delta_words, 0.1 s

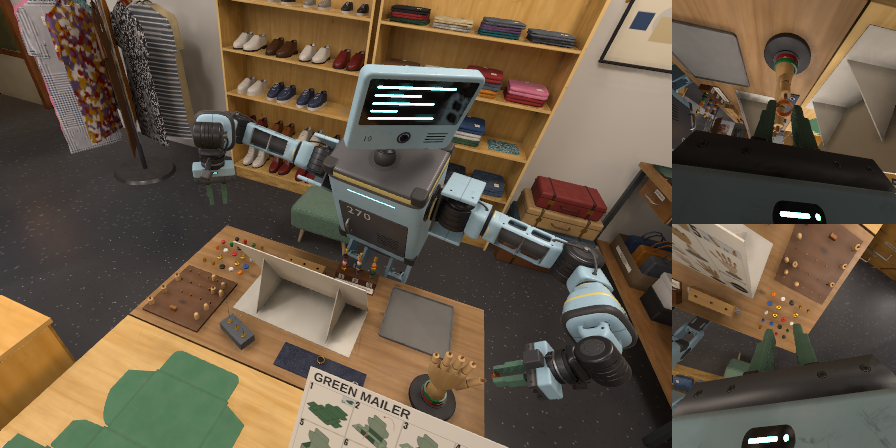R -306 583 845, 0 100 0, -95 0 -32, 26. L 458 710 396, -57 79 24, -39 -1 -92, 22. Base. Camera 1703, 6 60 80, 100 -10 0

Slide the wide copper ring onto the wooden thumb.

L left 2 down 2 tipaway 0 close 22 B500500500
